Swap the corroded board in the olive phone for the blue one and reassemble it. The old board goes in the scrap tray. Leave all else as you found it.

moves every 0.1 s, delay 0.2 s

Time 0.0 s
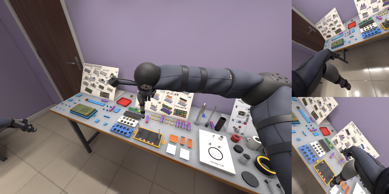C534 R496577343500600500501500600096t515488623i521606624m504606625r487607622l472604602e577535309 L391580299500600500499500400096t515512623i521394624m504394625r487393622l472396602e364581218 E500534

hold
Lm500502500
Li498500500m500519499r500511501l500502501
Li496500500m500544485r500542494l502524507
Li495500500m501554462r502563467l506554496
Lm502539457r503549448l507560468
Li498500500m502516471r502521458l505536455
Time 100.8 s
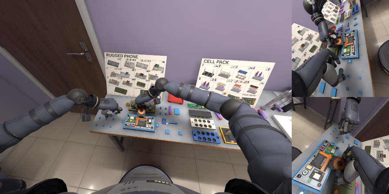C550 R492637341499599484401501513029t516517607i516578608m506545563r490543556l478542551e584584306 L452632327500600500408500461007t517469606i518437607m506457574r490460566l479461559e372584265 E500550

R501514514
R500513506
R501511502
R500507501t500504498i501496499
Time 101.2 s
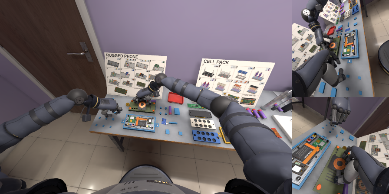C550 R493642353499599484401501513029t516517607i516578608m506545563r490543556l478542551e576585308 L452632327500600500408500461007t517469606i518437607m506457574r490460566l479461559e372584265 E500550

R500504500t500501500i500499500
Rt500499500i500501501
Rt499497501i499502503
Rt499495503i499503504m500500501
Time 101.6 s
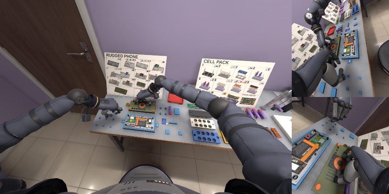C550 R493645354499599484401501513029t517518607i516579608m506545563r490543556l478542551e575587308 L452632327500600500408500461007t517469606i518437607m506457574r490460566l479461559e372584265 E500550

Rt499496503i499501502m500499504r500499502l500499501
Ri500502501
R500502500500500500500i500502501l500500501
Rr500500502l501500501
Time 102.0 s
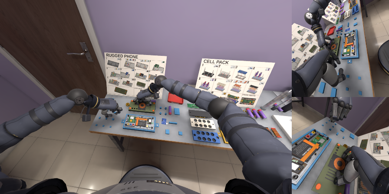C550 R493645354498599485401500513033t516514609i515579610m506545563r490543556l478542551e575587308 L452632327500600500408500461007t517469606i518437607m506457574r490460566l479461559e372584265 E500550

Rt499498502l501500501
Rl500500501
R500500500l500499501
Rr500499500
Rt499498501
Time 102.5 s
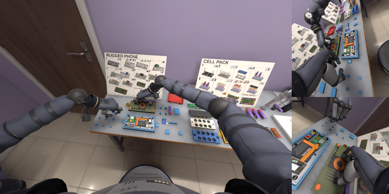C550 R493645354498599485401500513034t516513611i515581612m506544567r490542559l478541553e575587308 L452632328500600500408500461007t517469606i518437607m506457574r490460566l479461559e372584266 E500550

hold
R500500500
Rt499498500
Ri500499500
hold
Rt500498501i500501501
Rt500496503i500502502
Ri500502502
Rt500496503
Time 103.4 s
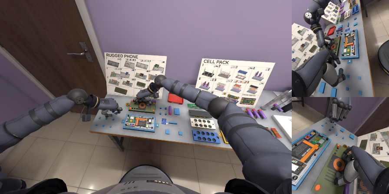C550 R493644354498599485401501513036t515512611i515581612m506544567r490541559l478540553e575587308 L452632327500600500408500461007t517469606i518437607m506457574r490460566l479461559e372584265 E500550

hold
hold
hold
R502496497500501500500t501504495i501495494m500500508r500499507l501499506
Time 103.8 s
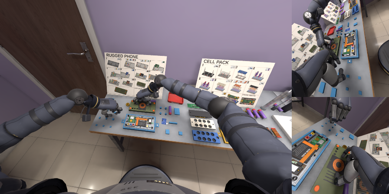C550 R492644354498599485401501513038t515511614i515583614m506544567r490541559l478540553e575586308 L452632328500600500408500461007t517469606i518437607m506457574r490460566l479461559e372584266 E500550

R503489492501502499500t502512493i502488494
R504485478502507498500i501489495
R505487462503511496500t501509497i501491499m500500501 L501500500500499500500
R506492454504514495500t501508499i501488500 L508502500499494499500
